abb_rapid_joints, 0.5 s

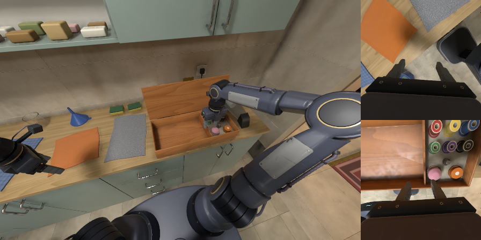R joints 57 18 63 106 -38 72 18, 399 -297 148, 0 0 -100, 3 -100 0, 53. L joints -43 -7 -62 103 -20 68 -61, 354 399 198, 14 -6 -99, -71 -70 -5, 83. Torso joints 505. Base. Head -16 49. Camera 47 -22 657, 63 -19 -75, -28 -96 0
T_ROB_R: MoveAbsJ [57.0,18.2,63.0,105.8,-38.4,72.1,17.6], vmax, fine, tool0;
T_ROB_R: g_MoveTo 52.7;
T_ROB_L: MoveAbsJ [-43.2,-7.3,-62.2,103.3,-20.5,67.9,-60.8], vmax, fine, tool0;
T_ROB_L: g_MoveTo 82.9;
Set_torso [505.5];
Set_base [0.0,0.0,0.0];
Set_head [-16.4,48.6];

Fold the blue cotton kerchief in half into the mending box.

T_ROB_R: MoveAbsJ [50.5,21.0,66.4,107.4,-40.2,74.3,8.0], vmax, fine, tool0;
T_ROB_R: g_MoveTo 55.7;
T_ROB_L: MoveAbsJ [-42.8,3.8,-71.5,99.4,-8.8,66.6,-87.3], vmax, fine, tool0;
T_ROB_L: g_MoveTo 80.0;
Set_base [0.1,0.0,0.0];
